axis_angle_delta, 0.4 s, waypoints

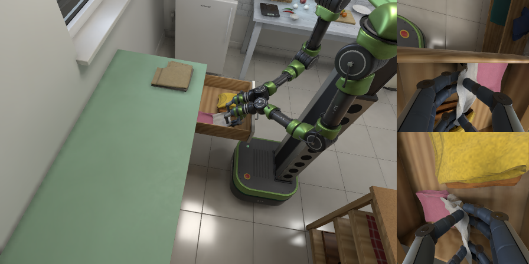R 390 -52 91, 33 0 -94, -94 1 -33, 0, tips 0 -7 142, 12 8 144, -12 8 144. L 391 38 92, 33 0 -94, 94 0 33, 0, tips 0 8 141, 12 -9 145, -12 -8 144. Base. Camera 557 922 1190, 0 -58 -82, -99 -14 9

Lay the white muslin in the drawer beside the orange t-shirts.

right position: -3.1 -0.1 -2.4; rotation: 0.01 1.00 0.00 8.7; thumb: 0.0 1.3 -0.7; index: 0.0 -1.1 -0.5; middle: 0.0 -1.0 -0.4
left position: -3.1 0.0 -2.5; rotation: -0.01 1.00 0.00 8.6; thumb: 0.0 -1.1 -0.5; index: 0.0 1.2 -0.5; middle: 0.0 1.0 -0.4
base: 0.0 0.0 0.0
